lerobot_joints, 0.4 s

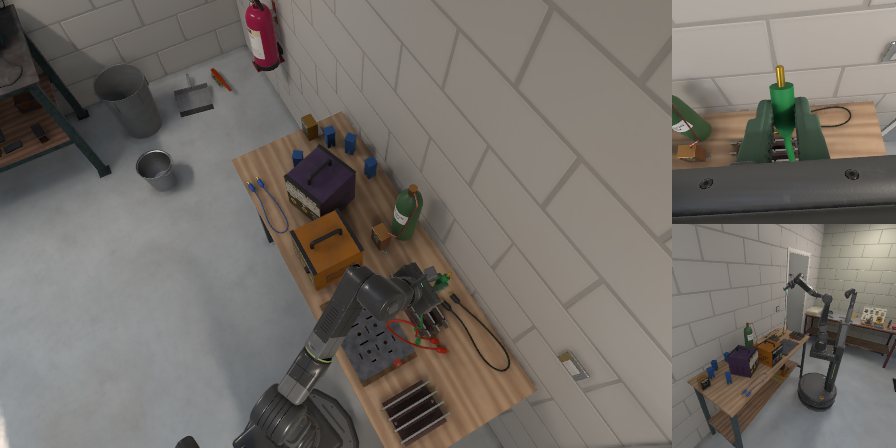R joints -13 10 44 -20 78 20, 569 -24 696, 77 -17 -61, -21 -98 0, 16. Torso joints 490. Base. Camera 142 -161 1793, 28 35 -90, 76 -65 -2
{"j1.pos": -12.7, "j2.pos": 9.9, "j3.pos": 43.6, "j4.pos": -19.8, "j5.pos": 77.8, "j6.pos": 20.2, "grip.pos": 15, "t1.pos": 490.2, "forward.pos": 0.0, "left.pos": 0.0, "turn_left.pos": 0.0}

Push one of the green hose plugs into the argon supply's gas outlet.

{"j1.pos": -9.4, "j2.pos": 11.6, "j3.pos": 34.5, "j4.pos": -18.0, "j5.pos": 79.4, "j6.pos": 15.7, "grip.pos": 0, "t1.pos": 490.2, "forward.pos": -0.1, "left.pos": 0.2, "turn_left.pos": 0.0}
